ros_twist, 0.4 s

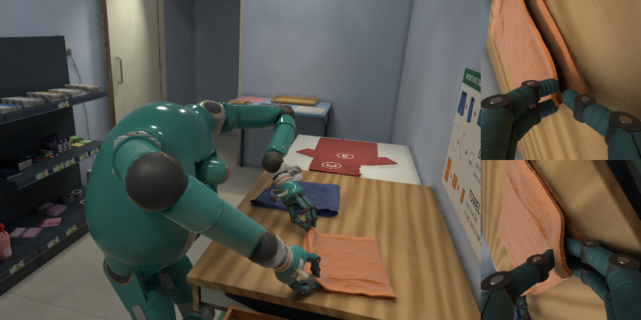R 480 -166 889, 45 61 -65, -40 -52 -76, 1, tips 0 -9 145, 12 9 146, -12 10 146. L 434 86 898, 61 -45 -66, -53 40 -75, 2, tips 0 10 144, 12 -10 146, -12 -9 145. Base. Camera 526 -999 1476, -26 91 -33, 96 29 3

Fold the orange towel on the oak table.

right_twist: {linear: {x: -0.004, y: -0.005, z: 0.006}, angular: {x: 0.00, y: 0.00, z: 0.00}}
right_gripper: {position: 0.025}
right_thumb: {thumb_x: 0.000, thumb_y: -0.009, thumb_z: 0.001}
right_index: {index_x: 0.000, index_y: 0.010, index_z: 0.000}
right_middle: {middle_x: 0.000, middle_y: 0.007, middle_z: 0.000}
left_twist: {linear: {x: -0.005, y: 0.004, z: 0.009}, angular: {x: 0.00, y: 0.00, z: 0.00}}
left_gripper: {position: 0.025}
left_thumb: {thumb_x: 0.000, thumb_y: 0.011, thumb_z: 0.001}
left_index: {index_x: 0.000, index_y: -0.010, index_z: 0.000}
left_middle: {middle_x: 0.000, middle_y: -0.007, middle_z: 0.000}
cmd_vel: {linear: {x: 0.000, y: 0.000}, angular: {z: 0.000}}
